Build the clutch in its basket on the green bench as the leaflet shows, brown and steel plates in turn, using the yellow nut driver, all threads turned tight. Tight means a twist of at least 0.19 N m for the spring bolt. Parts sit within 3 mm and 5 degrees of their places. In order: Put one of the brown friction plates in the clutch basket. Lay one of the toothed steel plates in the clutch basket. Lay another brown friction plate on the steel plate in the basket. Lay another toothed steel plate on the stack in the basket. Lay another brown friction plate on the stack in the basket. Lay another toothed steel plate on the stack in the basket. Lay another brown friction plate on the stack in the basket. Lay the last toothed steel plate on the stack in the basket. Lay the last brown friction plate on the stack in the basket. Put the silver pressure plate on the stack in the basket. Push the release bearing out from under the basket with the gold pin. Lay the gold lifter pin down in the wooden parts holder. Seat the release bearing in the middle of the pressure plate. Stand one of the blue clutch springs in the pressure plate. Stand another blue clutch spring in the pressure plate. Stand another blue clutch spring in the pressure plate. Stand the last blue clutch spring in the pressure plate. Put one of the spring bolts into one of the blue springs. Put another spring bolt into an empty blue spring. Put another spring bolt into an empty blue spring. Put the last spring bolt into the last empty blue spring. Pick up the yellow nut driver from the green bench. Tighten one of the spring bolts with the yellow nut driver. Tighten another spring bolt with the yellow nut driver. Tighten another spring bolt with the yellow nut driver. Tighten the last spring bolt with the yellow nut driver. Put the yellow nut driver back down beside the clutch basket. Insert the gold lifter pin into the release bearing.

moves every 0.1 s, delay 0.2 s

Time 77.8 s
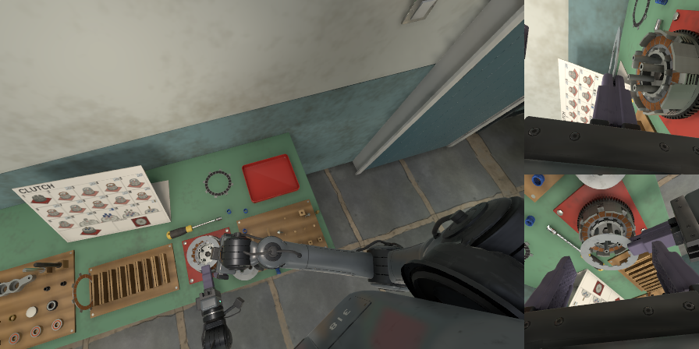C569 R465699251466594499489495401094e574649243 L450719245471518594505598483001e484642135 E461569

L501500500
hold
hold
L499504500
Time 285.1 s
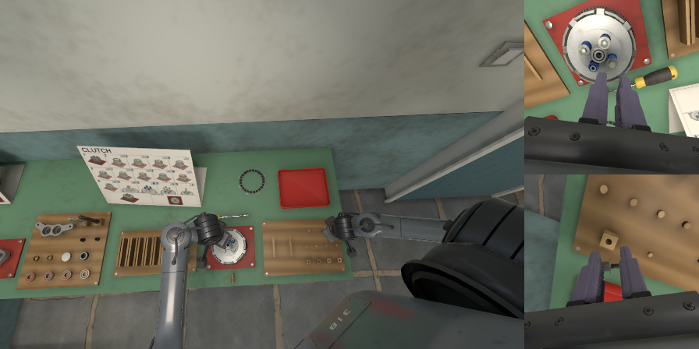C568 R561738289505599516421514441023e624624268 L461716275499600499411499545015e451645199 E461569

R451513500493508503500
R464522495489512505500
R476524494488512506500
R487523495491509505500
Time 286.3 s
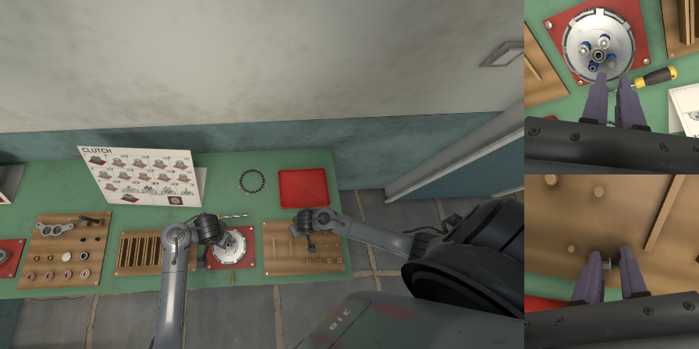C568 R536756288500600500411500454023e598643259 L461716275499600499411499545015e451645199 E461569

hold
R500500500500500500512
hold
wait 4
R500499500
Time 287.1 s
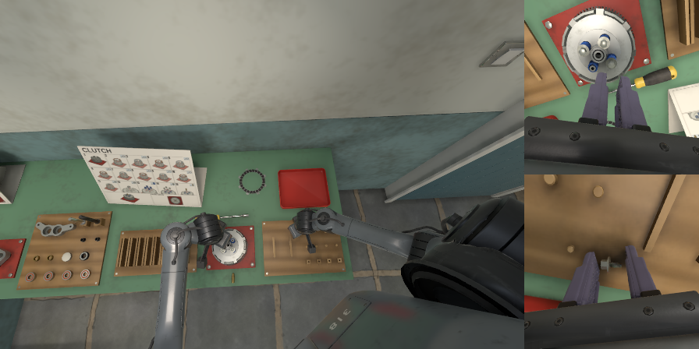C568 R536756288500600500411500454035e598643259 L461716275499600499411499545015e451645199 E461569

R500491500
R500482500500501500500
R500473500499504498500
R501469499498508496484
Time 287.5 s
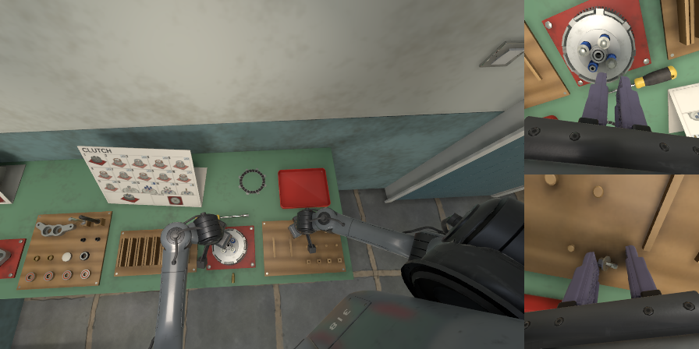C568 R536754288500600500411500454035e600642257 L461716275499600499411499545015e451645199 E461569

R501472499496516492500
R502477498495525487500
R501480497495530485500
R501482497496532484500
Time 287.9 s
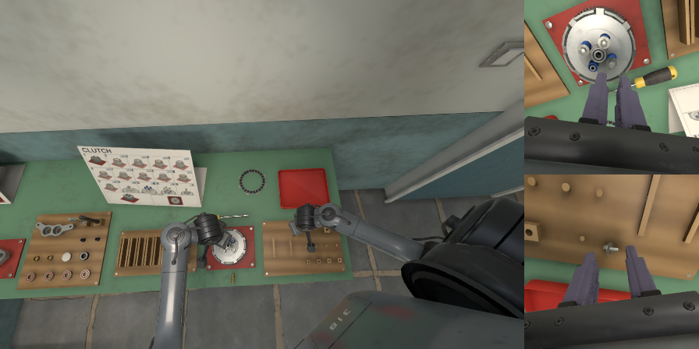C568 R537741288508600495404506471032e596644247 L461716275499600499411499545015e451645199 E461569

R501483497499533484500
R500484498501533485500
R499485499503533486500
R498487499506533488500
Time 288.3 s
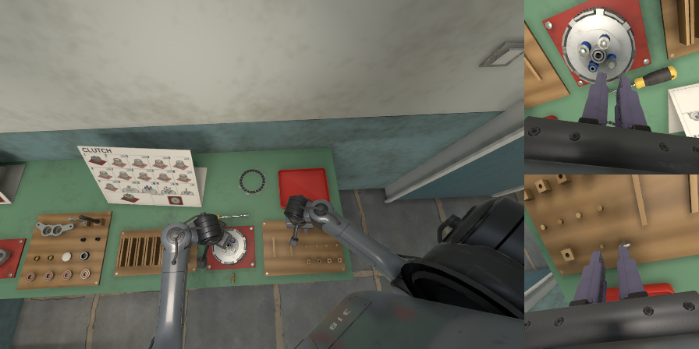C568 R537733286525595483406528518019e584647241 L461716275499600499411499545015e451645199 E461569

R497490500509533491500
R497494500512533495500
R495499502515531500500
R493504503516529506500
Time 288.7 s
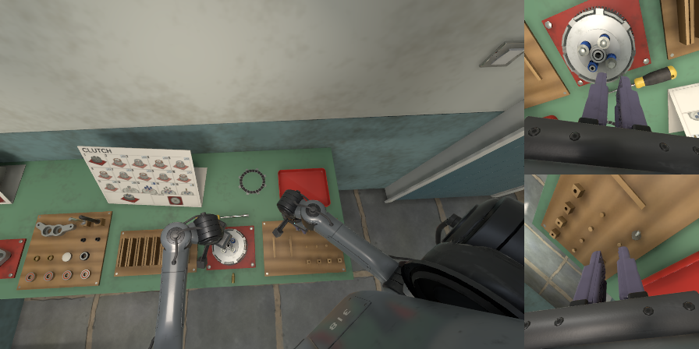C568 R536728286529593478432536564019e584647240 L461716275499600500411499545015e451645199 E461569

R491509503517525514500
R491513503516521518500e510489468 L500500500
R494518502511513513500e503493478
R497519502505505507500e497498491
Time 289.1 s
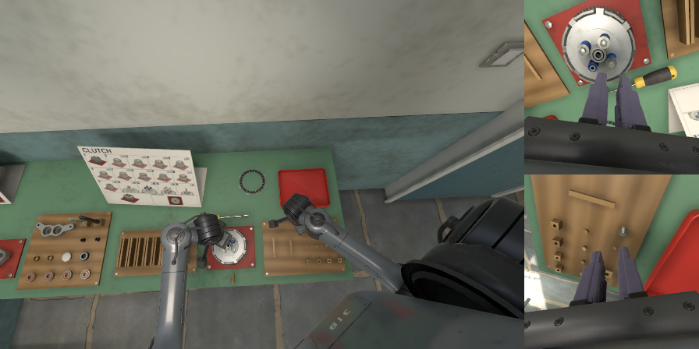C568 R533731287510599493463510592019e589643231 L461716275499600500411499545015e451645199 E461569

R498513502502501503500e497500498
Re499500499
hold
hold
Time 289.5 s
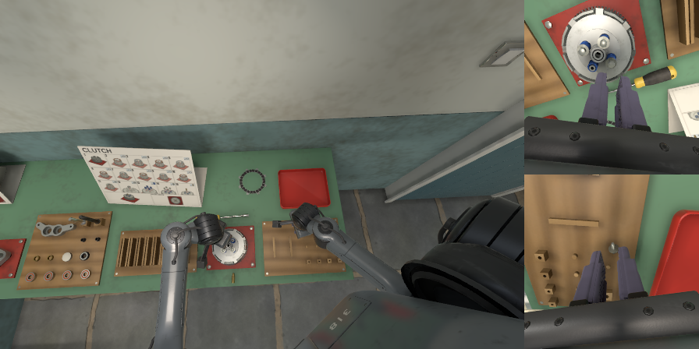C568 R532737288500600500470500596019e588643229 L461716275499600500411499545015e451645199 E461569

R501509500500500500500
R502519500500501500500
R502527500500502500500
R502531500501503500500
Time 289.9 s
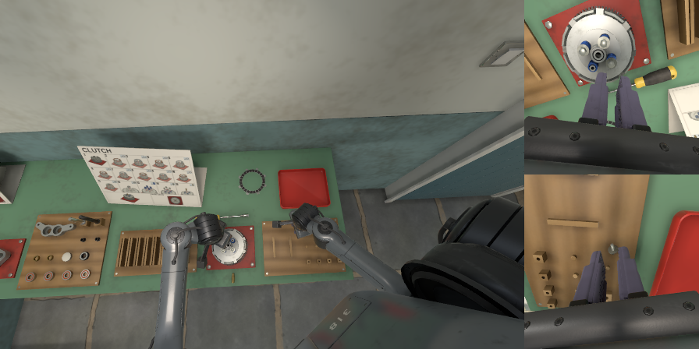C568 R532740288500600500471500596019e586643230 L461716275499600500411499545015e451645199 E461569

R501528500
R501521500
R500513500
R500508500
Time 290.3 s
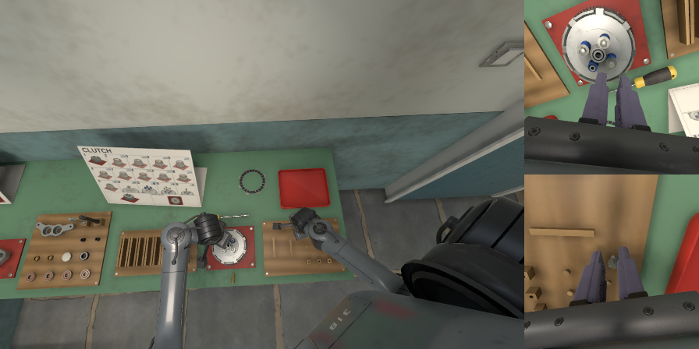C568 R533752288500600500473500596019e582645233 L461716275499600499411499545015e451645199 E461569

hold
R500501500
R500500500500500500481
hold
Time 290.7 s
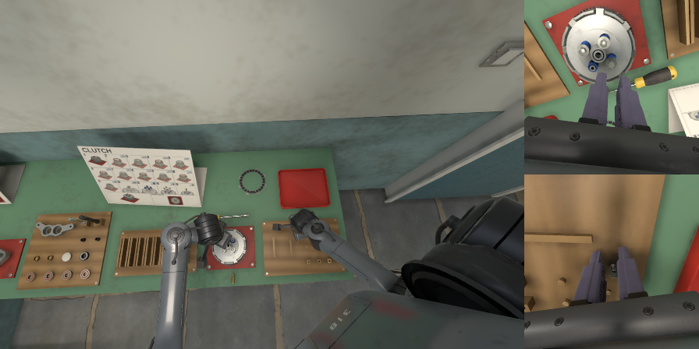C568 R533755288500600500473500596019e581646234 L461716275499600499411499545015e451645199 E461569

hold
hold
hold
hold
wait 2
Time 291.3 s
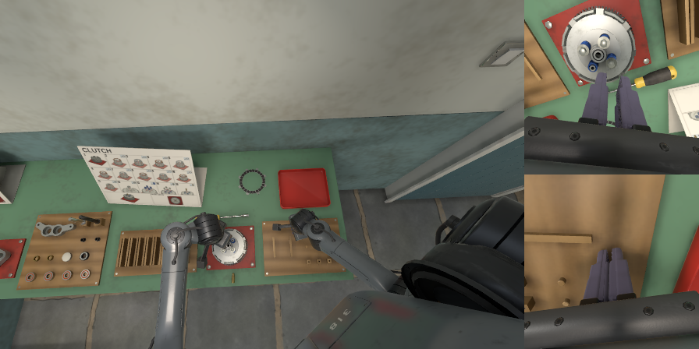C568 R533755288500600500473500596004e581646234 L461716275499600499411499545015e451645199 E461569

R500490500 L503499500504495497507
R500480500 L507497500509490494500
R500472499499497500500e514495492 L511496498515486491500
R501467500499492501500e517494492 L514493499519483487500
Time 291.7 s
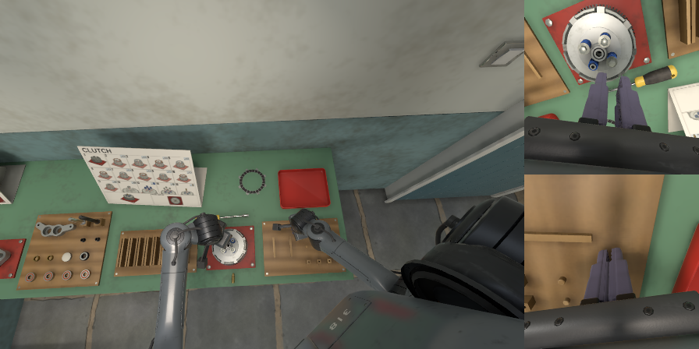C568 R533752288500600501473499596004e583645232 L462715276502600504409500541015e450646194 E461569

R502471500499482502500e516493494 L515490499521483483500
R502478500500473503500 L515488500523485480500
R502482500500468504500 L513487501522487478500
R501485501500466505500 L511485501520490476500
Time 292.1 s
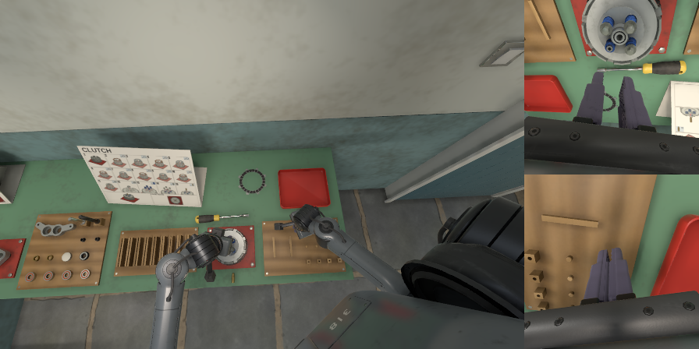C568 R533739288498600500455499589004e590642230 L468712275518593533403512519022e446646171 E461569

R500486501500466506500 L509483501518493473500
R499486500500466507500 L507483500514495470500
R497486500501466508500e501501504 L505483500509497468500
R495486501502467508500e503502509 L504483501506499468500
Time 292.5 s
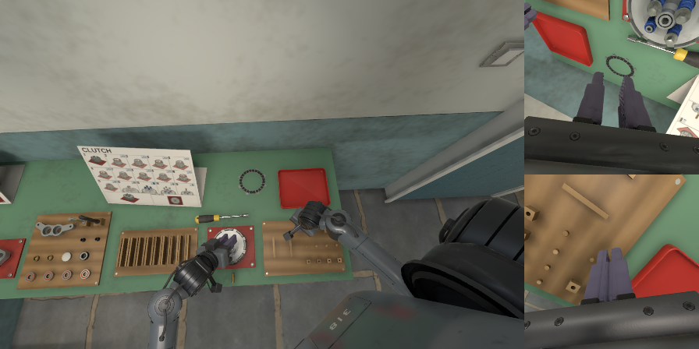C568 R533732288490599497417494556004e593641229 L472706275542568560411544513022e449646159 E461569

R494486502502467509500e504502512 L506488504503501473500
R493487500503467510500 L508494507500502480500
R493488500504467511500 L510499510499501489500
R492488500504468512500 L510503509
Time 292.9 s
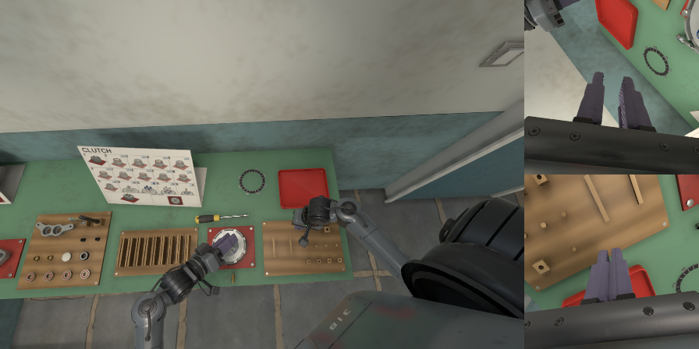C568 R531726288480598493402480508004e595641234 L475700276565540565437576516022e447646166 E461569

R489488499505469513500 L506503505
R487488500507469514500
R485489499509469514500
R485489500510470515500
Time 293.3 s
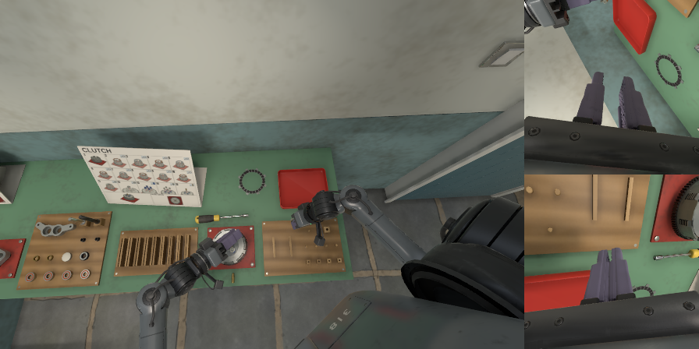C568 R527721288467594488416465459004e601641243 L478700279568536564442580516022e448647169 E461569

R483490500510471516500
R482490500511472516500e505499512
R480490500514473517500 L500500500
R479491500515474517500
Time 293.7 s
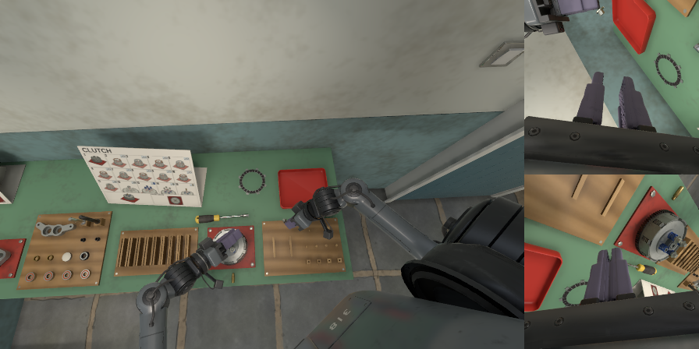C568 R520716288452586483452459422004e605640249 L478700279568536564442580516022e448647169 E461569

R478492501516475517500
R476492501518476518500
R474492501520477518500
R473493501520479518500
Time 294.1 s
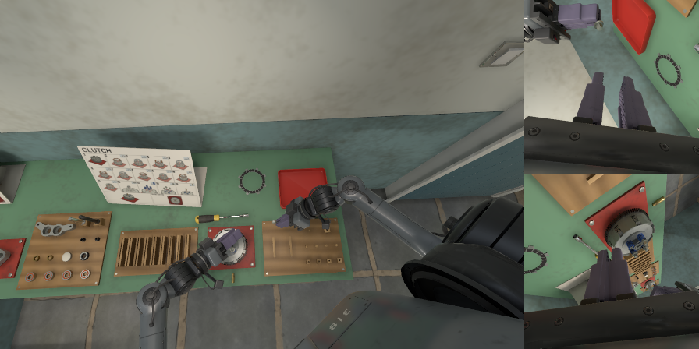C568 R510712288438576481497473404004e606639254 L478700279568536564442580516022e448647169 E461569

R473493501521480518500
R472494501523480518500e492504506
R471495501524482518500e489505505
R471496501523484517500
